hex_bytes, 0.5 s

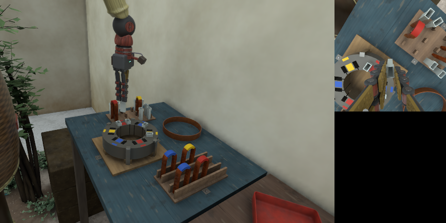R -155 326 817, 0 100 1, 28 -1 96, 15. Base. Camera 509, 4 42 91, 99 -10 0

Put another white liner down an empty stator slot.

7AD37688680E7F642BECF800800800
